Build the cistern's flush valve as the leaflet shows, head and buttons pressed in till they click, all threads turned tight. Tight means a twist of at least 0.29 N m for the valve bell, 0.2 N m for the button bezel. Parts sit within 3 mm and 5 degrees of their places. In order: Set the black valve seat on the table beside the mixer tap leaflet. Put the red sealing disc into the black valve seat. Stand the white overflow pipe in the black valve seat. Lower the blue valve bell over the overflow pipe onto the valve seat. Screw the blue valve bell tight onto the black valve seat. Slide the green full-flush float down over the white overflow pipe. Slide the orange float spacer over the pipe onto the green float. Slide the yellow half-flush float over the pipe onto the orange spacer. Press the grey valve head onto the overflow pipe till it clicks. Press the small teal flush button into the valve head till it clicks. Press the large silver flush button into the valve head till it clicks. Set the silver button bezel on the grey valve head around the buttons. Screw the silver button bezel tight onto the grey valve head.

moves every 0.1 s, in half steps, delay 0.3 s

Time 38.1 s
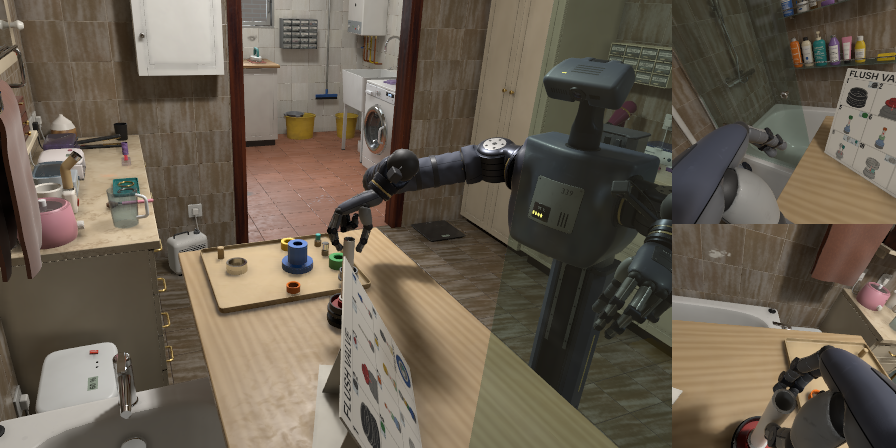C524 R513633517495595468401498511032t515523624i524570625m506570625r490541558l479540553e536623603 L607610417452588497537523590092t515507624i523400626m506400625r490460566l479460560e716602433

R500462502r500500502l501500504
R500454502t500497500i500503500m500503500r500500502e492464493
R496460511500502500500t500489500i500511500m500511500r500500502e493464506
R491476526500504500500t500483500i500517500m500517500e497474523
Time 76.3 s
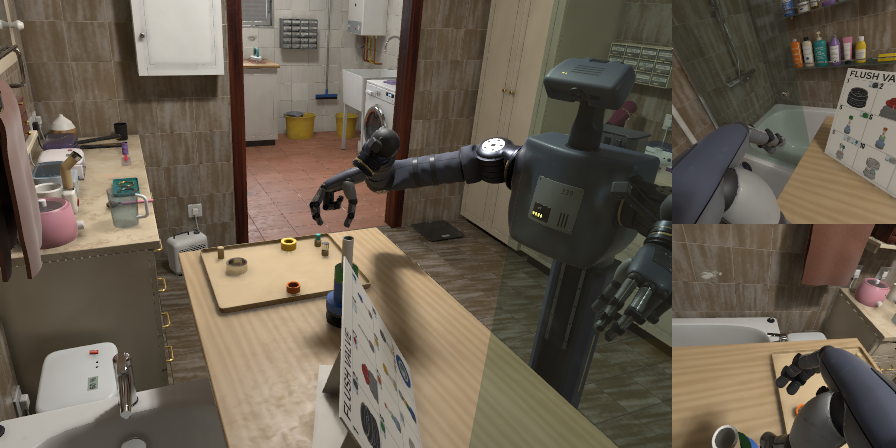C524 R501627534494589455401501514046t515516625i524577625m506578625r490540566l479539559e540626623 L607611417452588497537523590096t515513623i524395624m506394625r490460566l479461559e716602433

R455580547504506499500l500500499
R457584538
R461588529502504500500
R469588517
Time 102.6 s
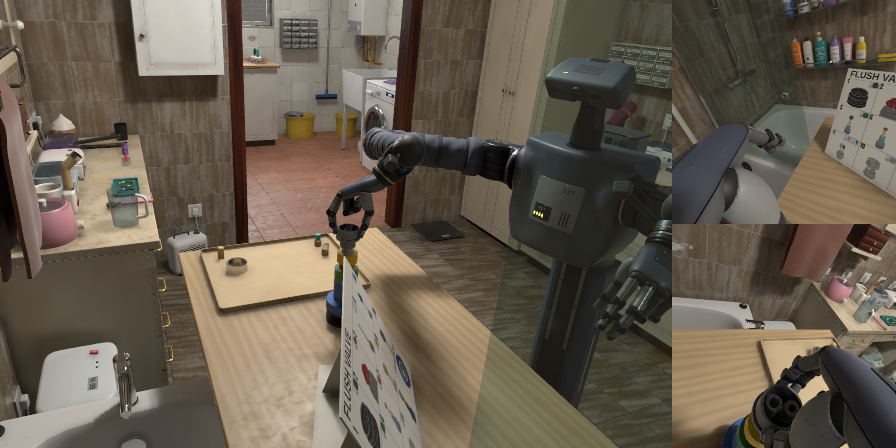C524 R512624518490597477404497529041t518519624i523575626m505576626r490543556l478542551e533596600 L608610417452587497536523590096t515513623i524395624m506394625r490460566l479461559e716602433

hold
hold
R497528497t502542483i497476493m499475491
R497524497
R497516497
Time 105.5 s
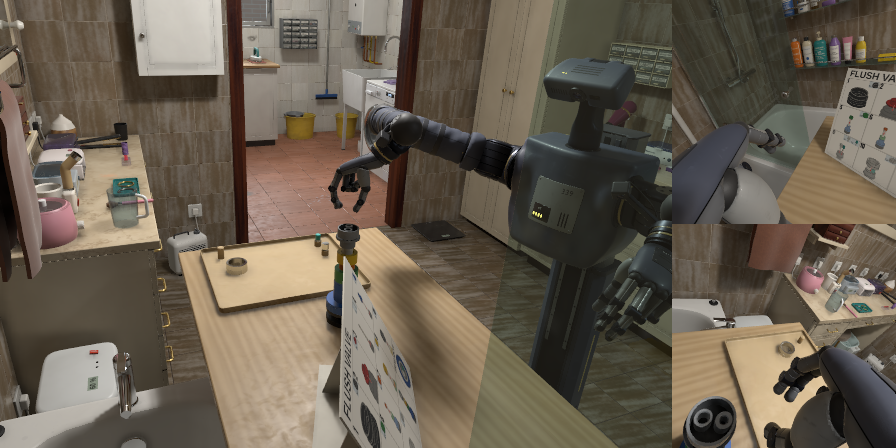C524 R511616537488597480410498544029t515524624i523569625m506569625r490541566l479538560e537582614 L607611417452588497537523590096t515513623i524395624m506394625r490460566l479461559e716602433

R495544597502536500500t499486504i501507502m500506503r500500502l500500501
R493546598500536498500m500505502
R492548596500536498500l500500501
R492550594500536500500
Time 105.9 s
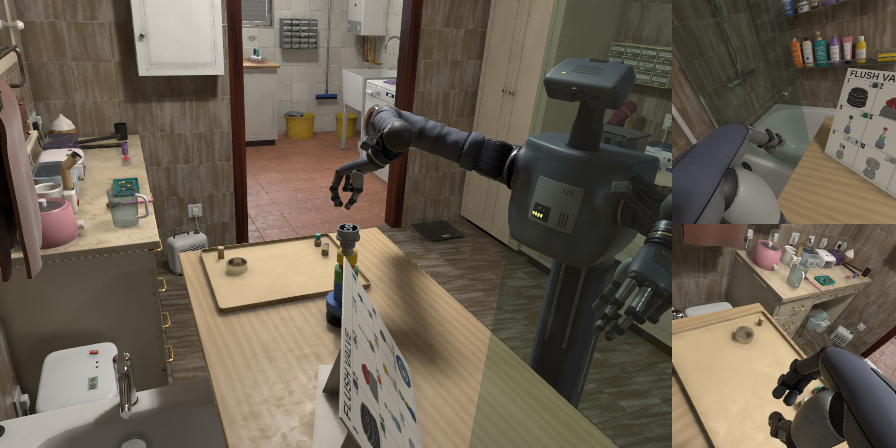C524 R510626563483597484426499567012t516536622i523563624m506563623r490540565l479539558e542587633 L607611417452588497537523590096t515513623i524395624m506394625r490460566l479461559e716602433

R490552594500536500500
R489554592502534498500
R489554590502532498500
R487556589500530500500
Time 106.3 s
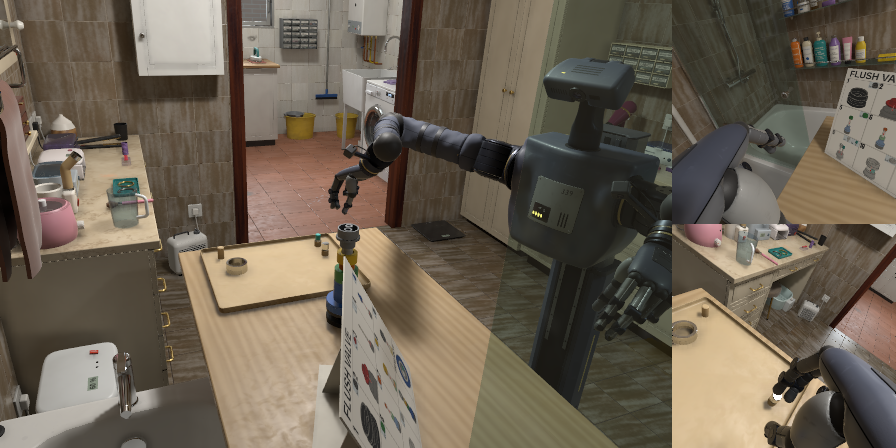C524 R508637584480597488448500585028t515526624i524568625m506568625r490540566l479539559e548595646 L607610417452588497537523590096t515513623i524395624m506394625r490460566l479461559e716602433

R484560585500526500500
R483564580500522500500
R478562568500516500500
R477558552500510500500
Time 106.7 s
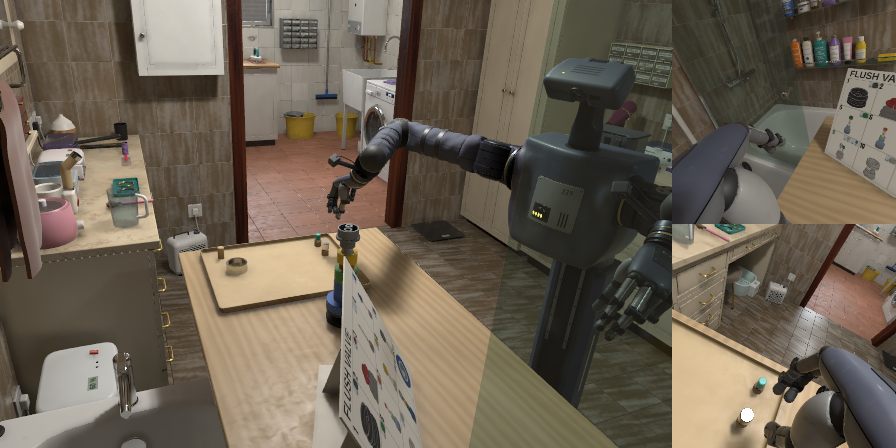C524 R505648602479597492466500594028t515525624i524568625m506568625r490540566l479539559e554600654 L607611417452588497537523590096t515513623i524395624m506394625r490460566l479461559e716602433

R480544531
R487526513
R495512503
R498502500
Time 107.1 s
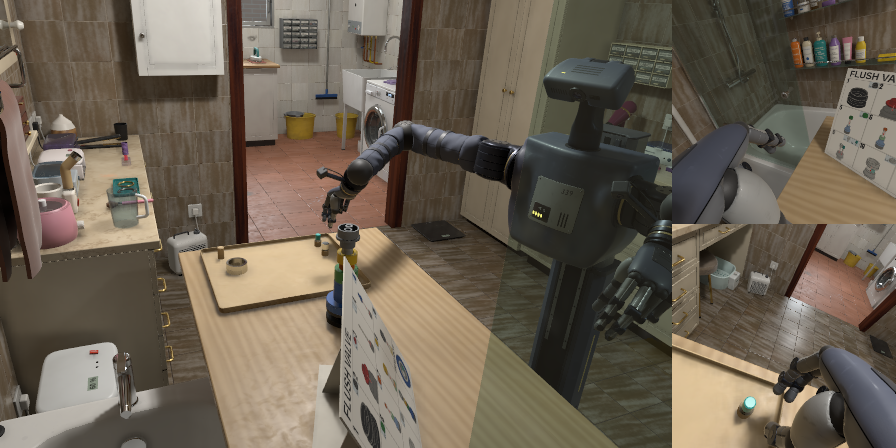C524 R500663616479597494476501597028t515525624i524568625m506568625r490540566l479539559e560603660 L607610417452588497537523590096t515513623i524395624m506394625r490460566l479461559e716602433

hold
hold
R498504498
R494510499
R487518499502502500500
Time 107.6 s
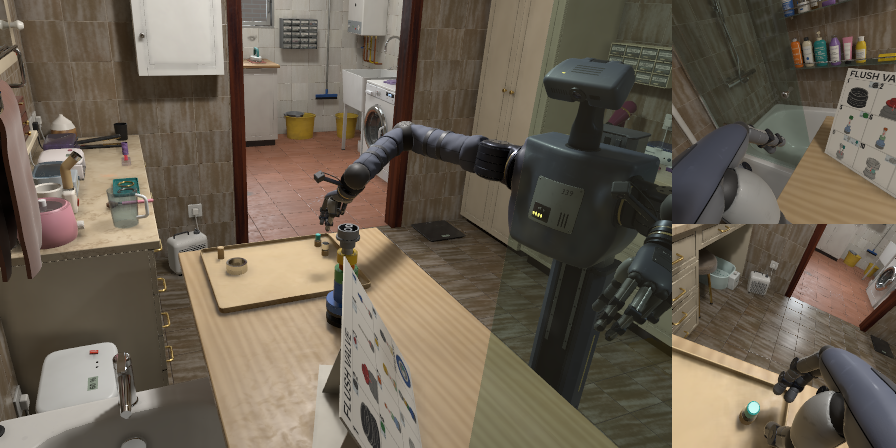C524 R499664617478597494476501597028t515525624i524568625m506568625r490540566l479539559e560604660 L607611417452588497537523590096t515513623i524395624m506394625r490460566l479461559e716602433

R483524498
R483526496
R483524496t500505500i500496500m500495500
R487518497t500506500i500495500
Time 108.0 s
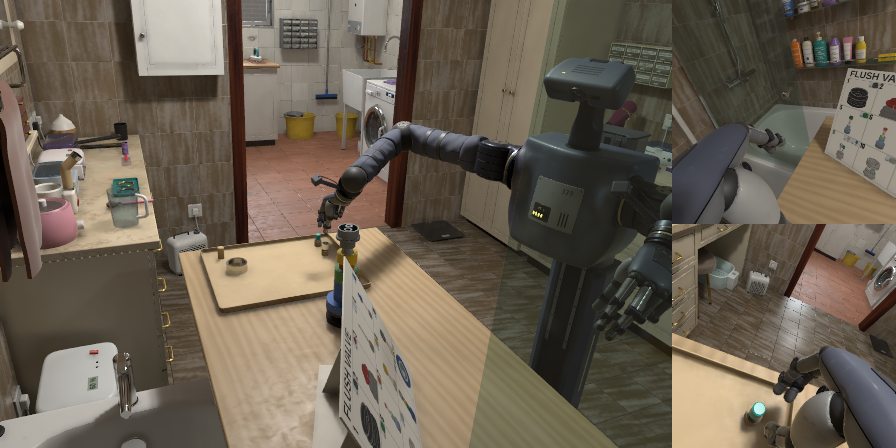C524 R496668616479598495477500597028t515525624i524568625m506568625r490540566l479539559e557604658 L607611417452588497537523590096t515513623i524395624m506394625r490460566l479461559e716602433

R491512498i500495500m500495500
Rt500505500i500495500m500494500
Rt500504500i500495500m500495500
Rt500504500i500494500m500494500
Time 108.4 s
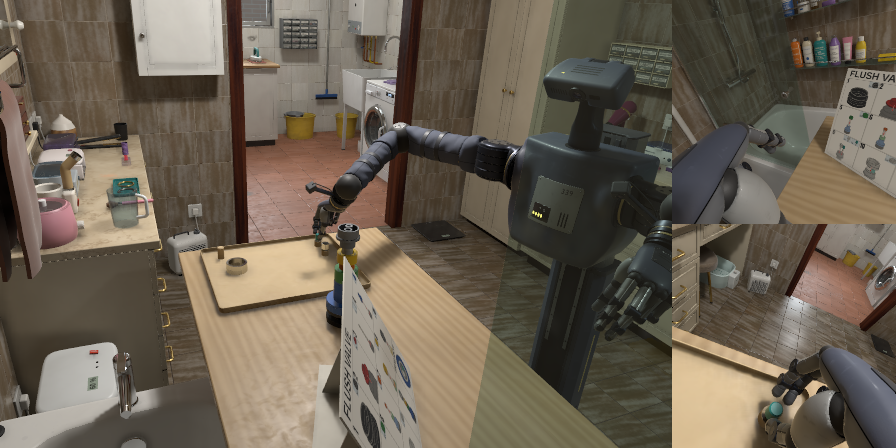C524 R493672616479598495477500597018t515531624i524564625m506564625r490540566l479539559e555604655 L607611417452588497537523590096t515513623i524395624m506394625r490460566l479461559e716602433

Rt500505500i500494500m500494500
Rt500501500i500498500m500499500
Rt500507498i499498499m500498498r500500499
R500500500t501512496i499496498m500496497r500500497l500500497
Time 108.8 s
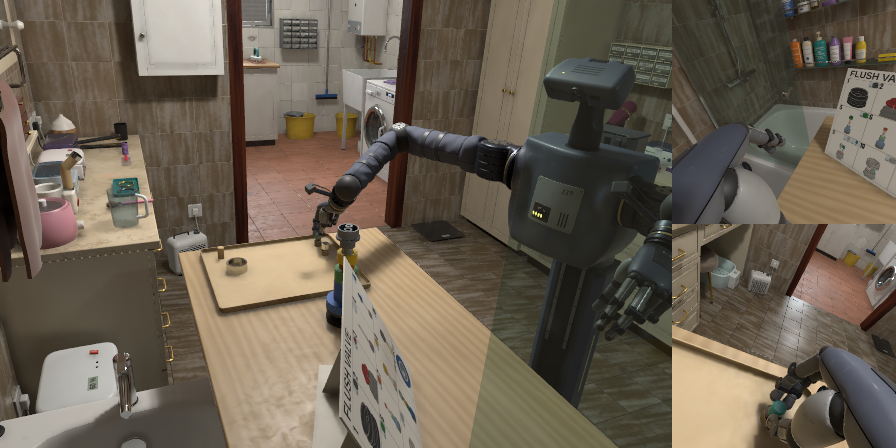C524 R493672615479598495477500597010t515533625i524558626m506558626r490540566l479539559e555604655 L607611417452588497537523590096t515513623i524395624m506394625r490460566l479461559e716602433

R500490500t501515495i498494498m499494497l501500497
R500476500i499494497r500500497
R501452496500496502500i498492498m499492497r500500497l501501498
R504432489500492502500i499492497l500500498
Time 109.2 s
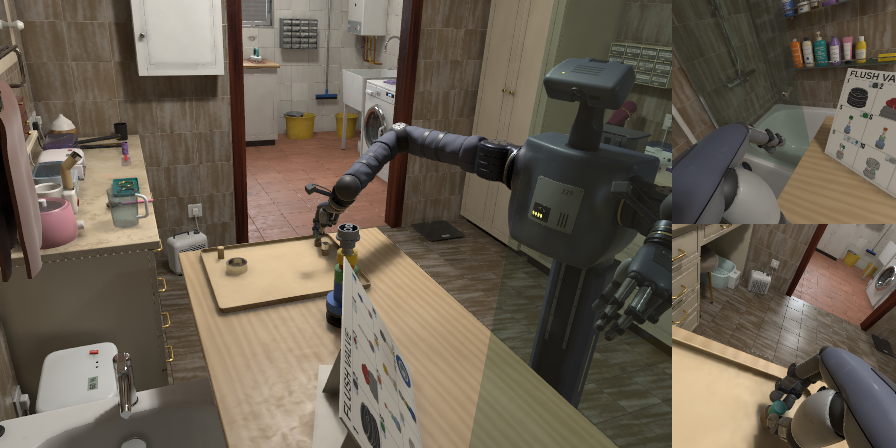C524 R493671615479598495477500597008t515535624i524559626m506558625r490540564l479539557e555604655 L607611417452588497537523590096t515513623i524395624m506394625r490460566l479461559e716602433

R506420472500486500500r500500497l500500498
R509418455500478500500m500493497r500500497l500500498
R511422440500474500500e491482488
R516428431500472498500r499501497l500501498e483480479
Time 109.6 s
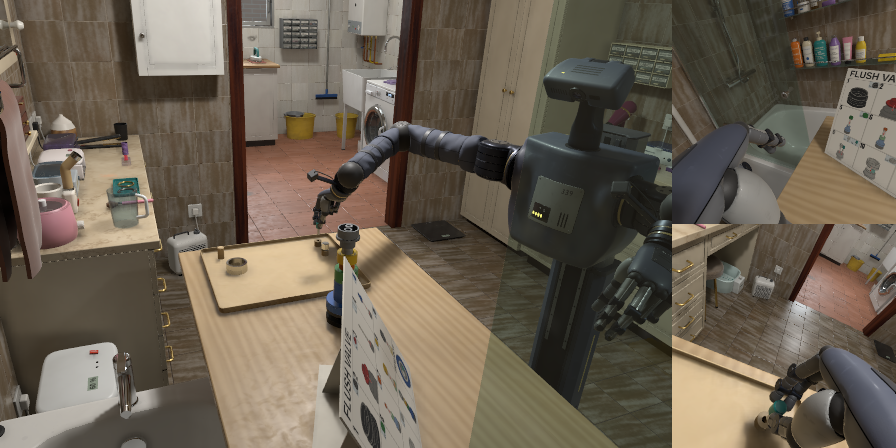C524 R494660614478597494473500596008t515535624i524558626m506557626r491540561l479540555e557603657 L607611417452588497537523590096t515513623i524395624m506394625r490460566l479461559e716602433

R516432425500468500500e480478476
R517438420500464500500
R517440418500464500500r500501499l500501499
R517444417500464500500
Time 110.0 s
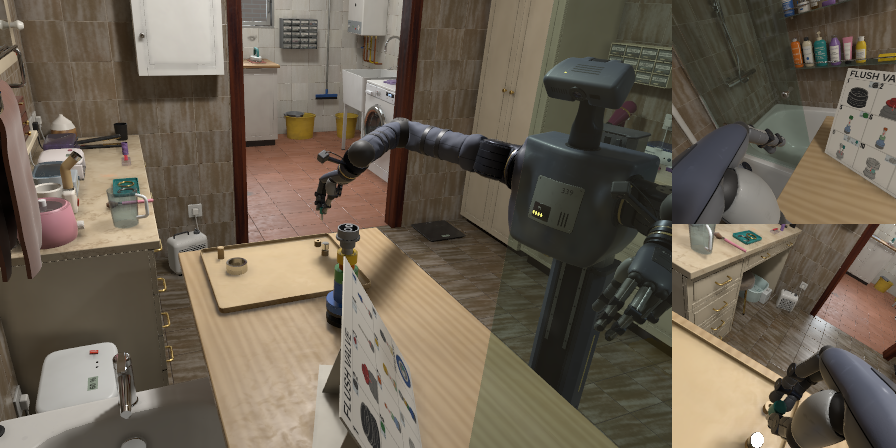C524 R497641597480597489451500587007t515535624i524558625m506557625r490541558l479541552e553599653 L607611417452588497537523590096t515513623i524395624m506394625r490460566l479461559e716602433

R516446415500462500500
R518448412500460498500t502514496r500501499
R520452412500462498500e478468458
R517454410498464500500e480466455
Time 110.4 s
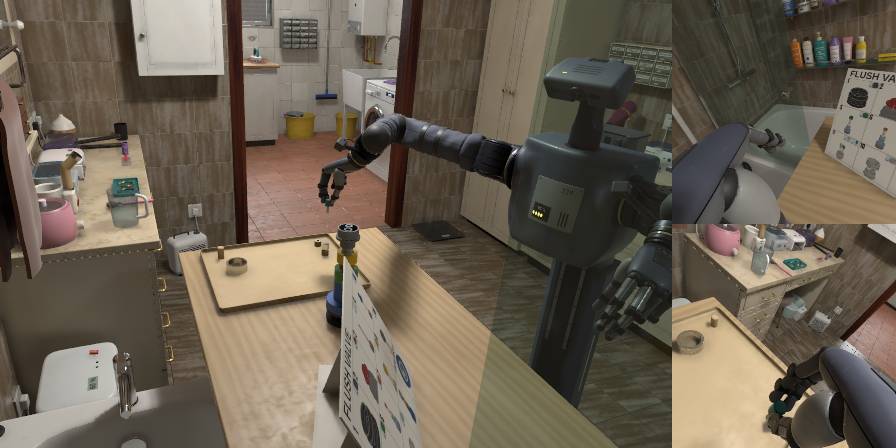C524 R501628578484597484428499569007t515535624i524558625m506557625r490542557l478542552e548594645 L607611417452588497537523590096t515513623i524395624m506394625r490460566l479461559e716601433

R517454410498464500500e481468451
R519456410500466500500
R519458410500470500500
R519460408498472500500
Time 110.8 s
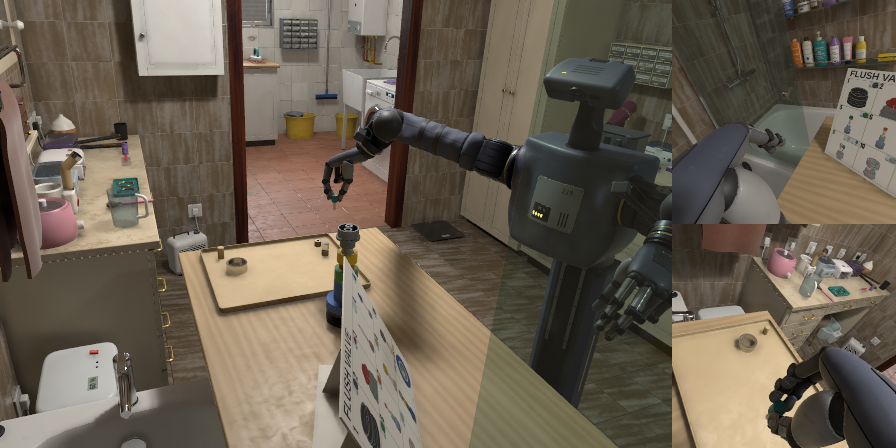C524 R505618558490598480411500546008t515535625i524558625m506557625r490542556l478542551e543586635 L607611417452588497537523590096t515513623i524395624m506394625r490460566l479461559e716602433

R519464410498476500500
R519468416498482500500e491472439
R515478429500488500500e495472442
R512486444
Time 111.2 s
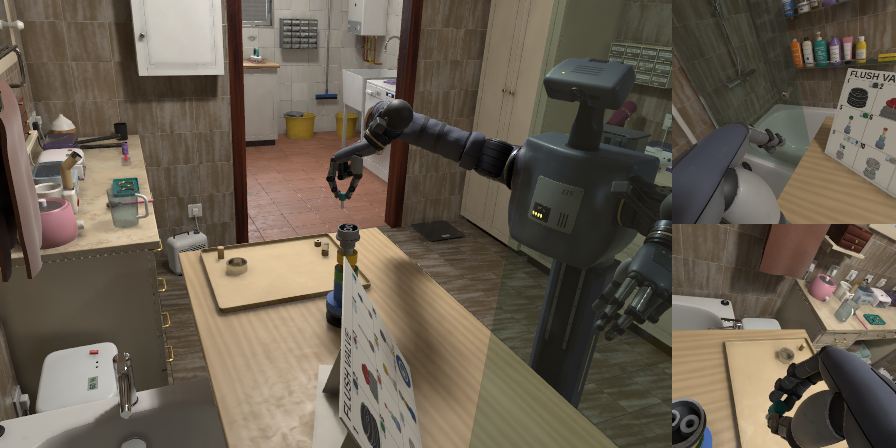C524 R509610540494598479404500528008t515535625i524558625m506557625r490542556l478542551e540582624 L607611417452588497537523590096t515513623i524395624m506394625r490460566l479461559e716602433

R508494463498498500500
R504498481
R501500494
hold
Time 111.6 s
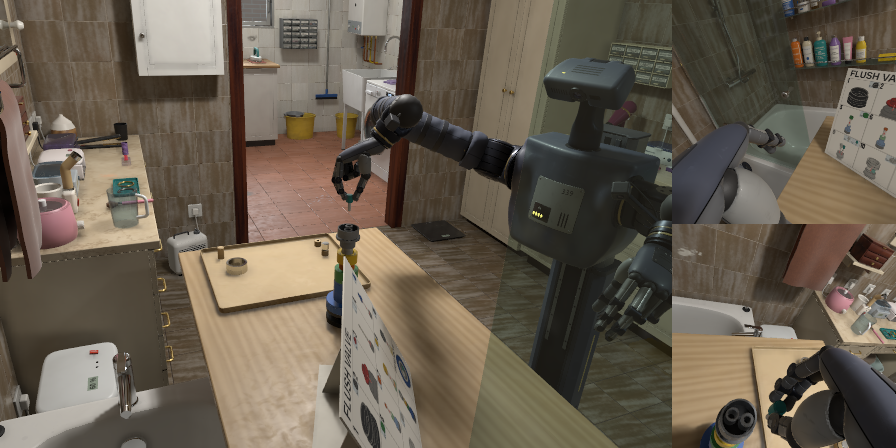C524 R513605525495598478402500520008t515535625i524558625m506557625r490542556l478542551e538576609 L607611417452588497537523590096t515513623i524395624m506394625r490460566l479461559e716602433

hold
hold
R500506498
R499510496502500500500
R498516492
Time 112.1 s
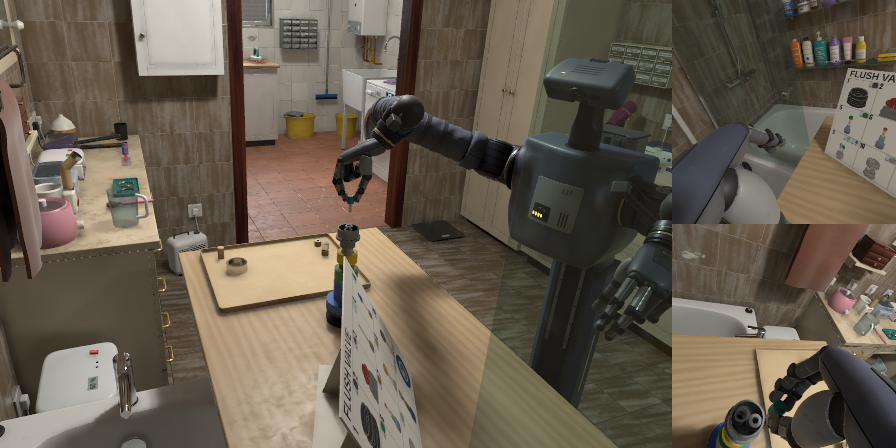C524 R513605524495597478402500520008t515535625i524558625m506557625r490542556l478542551e538576609 L607611417452588497537523590096t515513623i524395624m506394625r490460566l479461559e716602433

R497520488502500500500
R499522488502500500500
R500522490502500500500
R499520496
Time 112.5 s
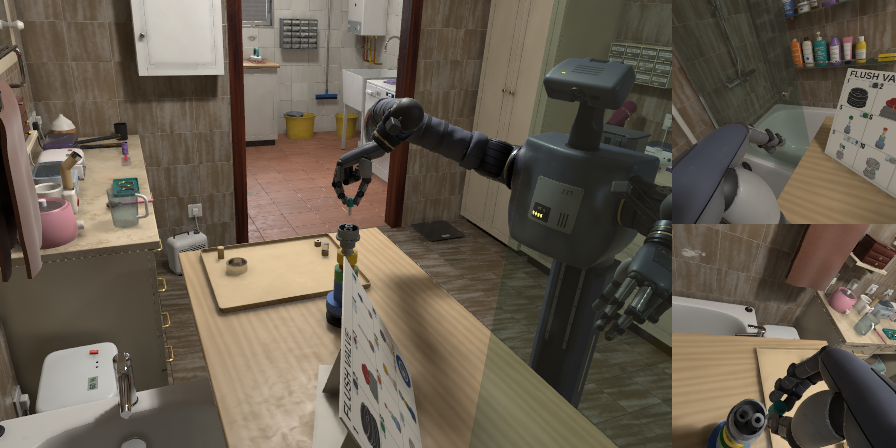C524 R513608522496598479402500520008t515535625i524558625m506557625r490542556l478542551e538577607 L607611417452588497537523590096t515513623i524395624m506394625r490460566l479461559e716602433

R500516500
R500512500
R500508500
hold
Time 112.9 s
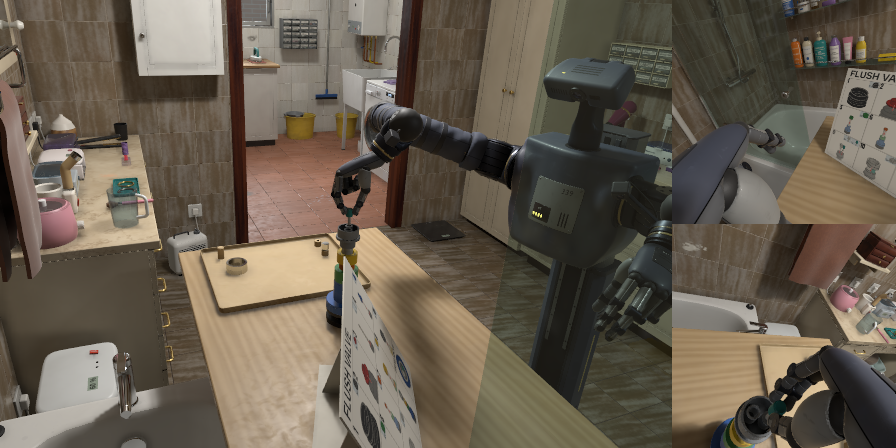C524 R512613521496598480402500520008t515535625i524558625m506557625r490542556l478542551e537579605 L607611417452588497537523590096t515513623i524395624m506394625r490460566l479461559e716602433

hold
hold
R500504500t503521492i497490496m500491495
R500508500t503526489i497487495m500488494
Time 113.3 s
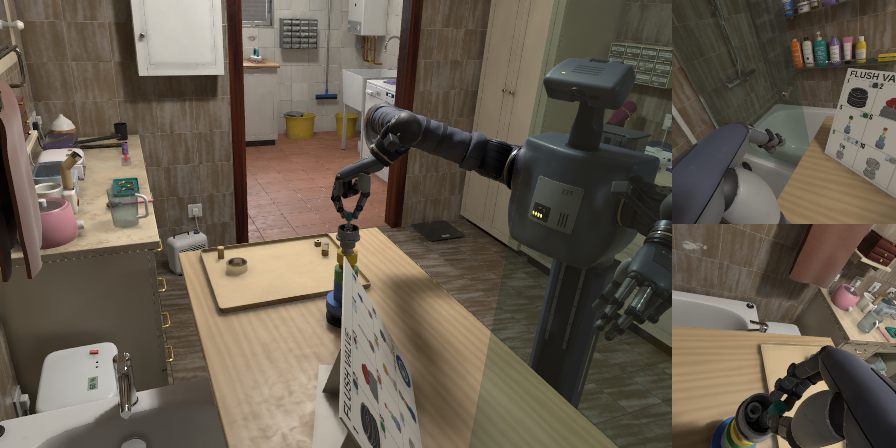C524 R512614521496598480402500520008t515535625i524558625m506557625r490542556l478542551e537579605 L607611417452588497537523590096t515513623i524395624m506394625r490460566l479461559e716602433

R500512500
R500514500i497486495m499487494
R500516500
R500516500
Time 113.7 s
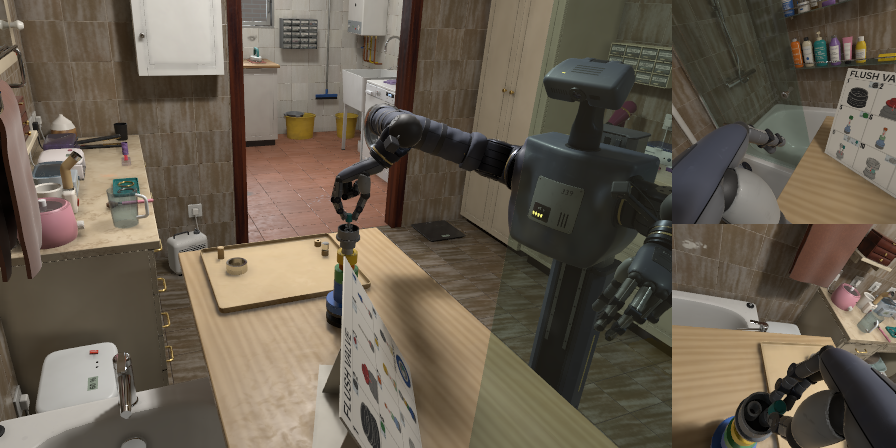C524 R512615521496598480402500520007t515536624i524558625m507558626r490542556l478542551e537580605 L607611417452588497537523590096t515513623i524395624m506394625r490460566l479461559e716602433

R500514500
R500516500
hold
hold
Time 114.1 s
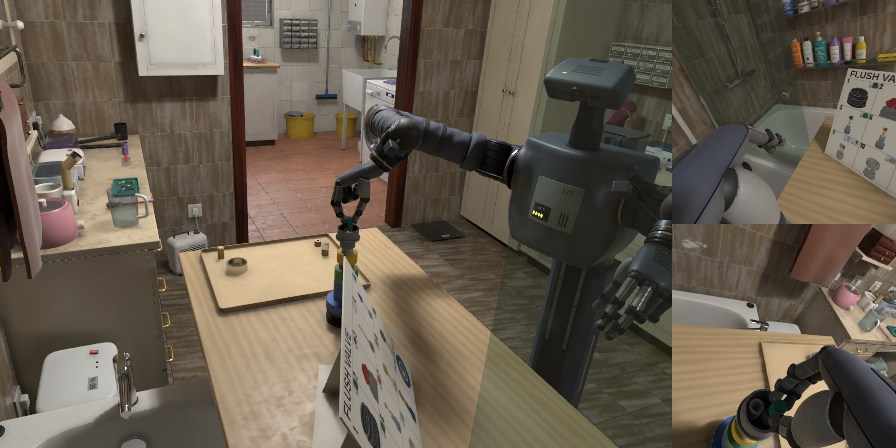C524 R512618521495598479402500520007t515536624i524557626m506558626r490542556l478542551e536581606 L607610417452587497537523590096t515513623i524395624m506394625r490460566l479461559e716602433

R500512498
R500508498
R500506498
R498504498t503520493i497490496m499490495
R500502498t501507498i499496499m500496499
R500500498t500499500i500501500m500501500e502492498
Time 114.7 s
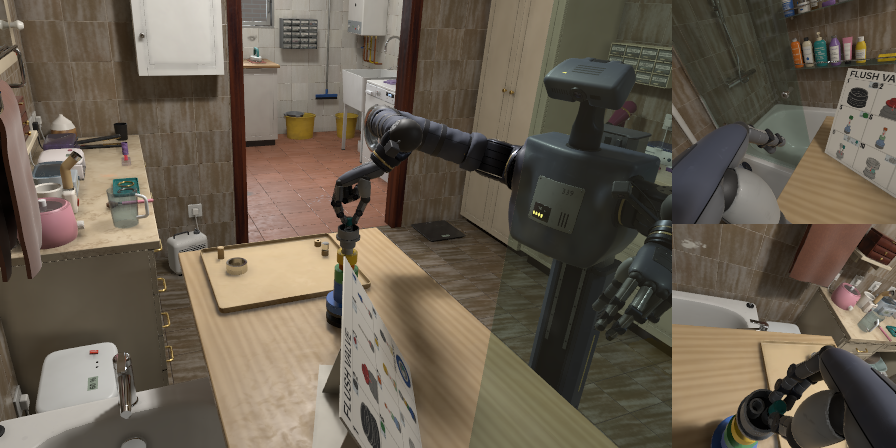C524 R513618521495598480402499520007t515536624i524557626m506558626r490542556l478542551e536581606 L607610417452587497537523590096t515513623i524395624m506394625r490460566l479461559e716602433

Rt500498500i501502500m500502500
Rt500497500i500503500m500504500
Rt500497500i500504500m500505500
Rt500493500i499507500m500508500r500500503l500499502
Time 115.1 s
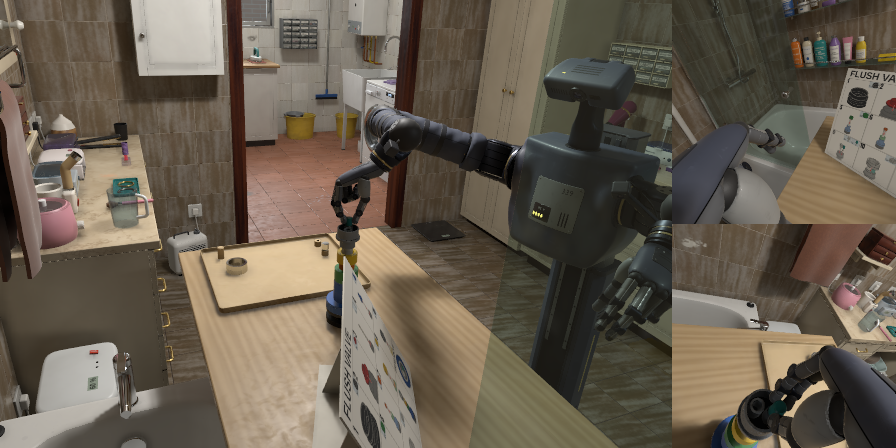C524 R512617521496598480402500520009t515534625i524558626m506558626r490542556l478542551e536581606 L607610417452588497537523590096t515513623i524395624m506394625r490460566l479461559e716602433

Rt500495500m500505500r500499504l501498505
Rr500500505l500499504
R500498500r500500504
R500490500r500500503l500500502
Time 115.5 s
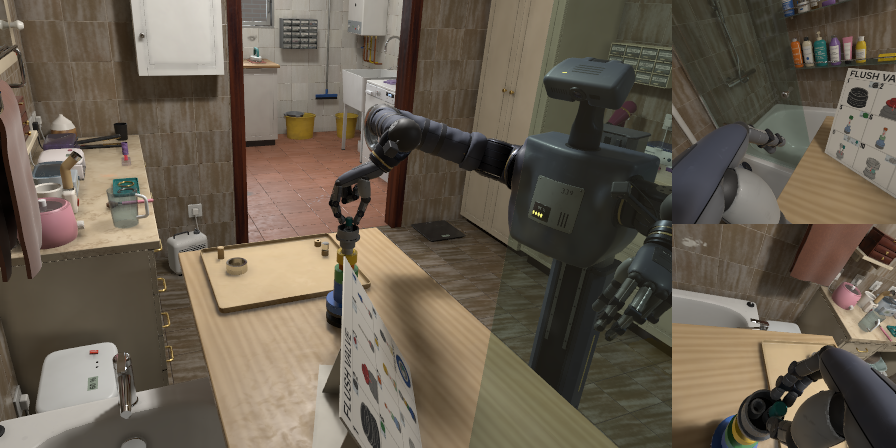C524 R512618521496598480402500520021t515528625i524564626m506565626r490542558l478541552e536580606 L607611417452588497537523590096t515513623i524395624m506394625r490460566l479461559e716601433

R500480502t500497500i500503500m500503500
R501474506t501496500i500504500m500505500r500500502
R501476512500502500500l500500502
R501490531500506500500r500500502
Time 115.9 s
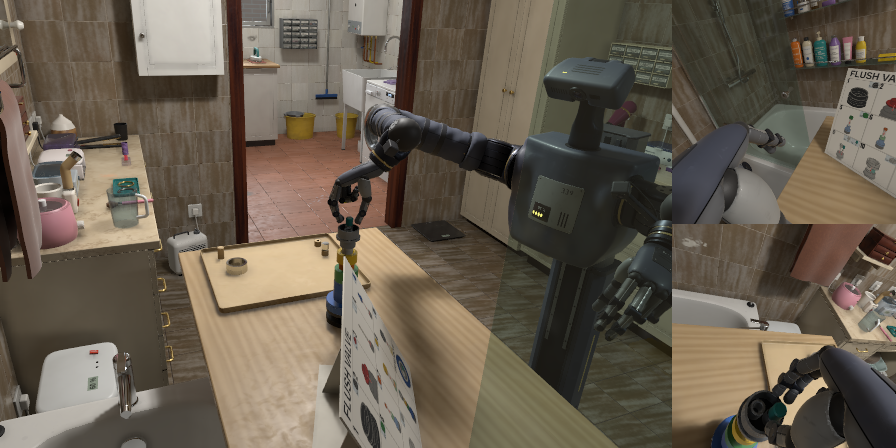C524 R512616521496598480402500520025t514527625i524567626m506567626r490542563l478540557e537580606 L607611417452588497537523590096t515513623i524395624m506394625r490460566l479461559e716601433

R501508551500512500500t500499500r500499501
R499524572500518500500r500499501
R500536586500522500500l501499501
R502544592500528500500r500499501e511522569
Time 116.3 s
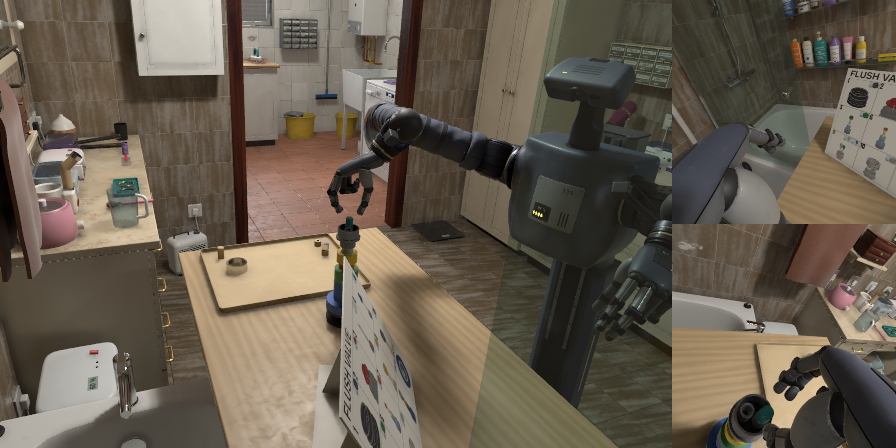C524 R513613526495598480403500523033t515523625i524571626m506571626r490542565l478540559e537580611 L607611417452588497537523590096t515513623i524395624m506394625r490460566l479461559e716601433

R500546594502532500500e514520563
R500546592502534500500
R499550590500536500500
R497552591500538500500
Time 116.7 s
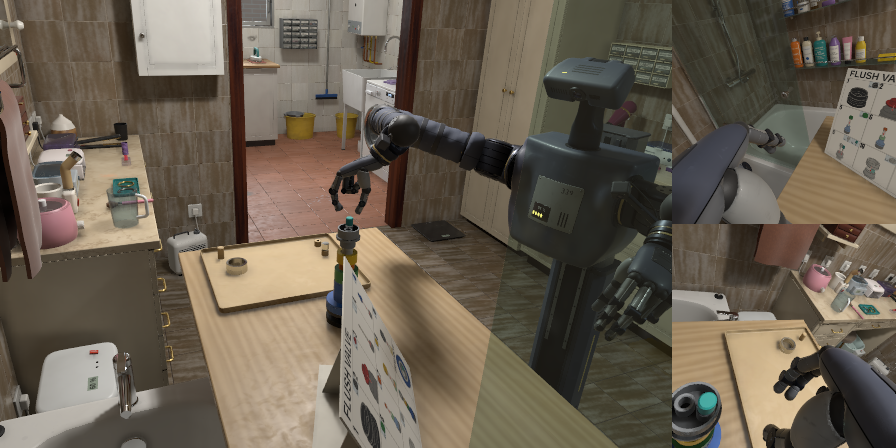C524 R512621545491598481409500542033t515523625i524571626m506571626r490540566l479539560e540585625 L607611417452588497537523590096t515513623i524395624m506394625r490460566l479461559e716602433

R497552591500538500500
R497554589500536500500
R496554587502536500500
R494556585502534500500
